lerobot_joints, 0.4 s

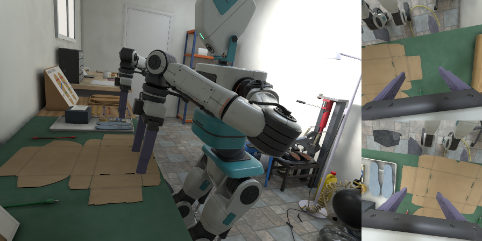R joints 96 36 -83 100 -87 98 -115, 473 -150 157, 7 0 -100, 2 100 0, 100. L joints 75 61 -59 113 -96 104 -133, 452 298 152, 16 -1 -99, 1 100 0, 113. Torso joints 313. Base. Camera 538 824 422, -34 -90 -27, -94 31 12
{"right_j1.pos": 95.8, "right_j2.pos": 36.2, "right_j3.pos": -83.2, "right_j4.pos": 100.2, "right_j5.pos": -87.2, "right_j6.pos": 97.7, "right_j7.pos": -114.7, "right_grip.pos": 78, "left_j1.pos": 75.4, "left_j2.pos": 60.8, "left_j3.pos": -58.5, "left_j4.pos": 112.7, "left_j5.pos": -96.4, "left_j6.pos": 103.7, "left_j7.pos": -132.8, "left_grip.pos": 89, "t1.pos": 312.5, "forward.pos": 0.0, "left.pos": 0.0, "turn_left.pos": 0.0}

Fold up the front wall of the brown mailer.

{"right_j1.pos": 90.4, "right_j2.pos": 39.6, "right_j3.pos": -86.3, "right_j4.pos": 92.8, "right_j5.pos": -98.7, "right_j6.pos": 87.9, "right_j7.pos": -124.0, "right_grip.pos": 21, "left_j1.pos": 75.3, "left_j2.pos": 43.5, "left_j3.pos": -64.3, "left_j4.pos": 92.8, "left_j5.pos": -108.9, "left_j6.pos": 96.3, "left_j7.pos": -138.9, "left_grip.pos": 26, "t1.pos": 312.6, "forward.pos": -0.1, "left.pos": 0.0, "turn_left.pos": 0.0}
